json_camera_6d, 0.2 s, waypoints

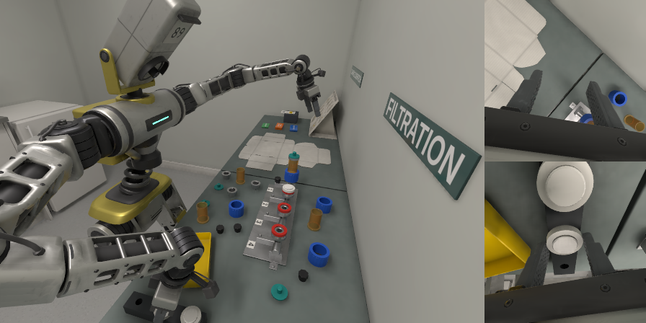R -185 337 533, -35 82 45, -4 46 -89, 47. L 312 -219 994, 40 77 50, 20 46 -86, 60. Base. Camera 594, 1 -89 -46
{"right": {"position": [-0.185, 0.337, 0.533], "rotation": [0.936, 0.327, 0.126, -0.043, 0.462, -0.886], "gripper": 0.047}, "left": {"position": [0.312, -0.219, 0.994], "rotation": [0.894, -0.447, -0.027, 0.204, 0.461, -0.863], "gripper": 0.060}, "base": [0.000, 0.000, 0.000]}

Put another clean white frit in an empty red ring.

{"right": {"position": [-0.184, 0.320, 0.524], "rotation": [0.937, 0.327, 0.126, -0.043, 0.463, -0.886], "gripper": 0.039}, "left": {"position": [0.313, -0.219, 0.993], "rotation": [0.894, -0.447, -0.027, 0.204, 0.461, -0.864], "gripper": 0.060}, "base": [0.000, 0.000, 0.000]}
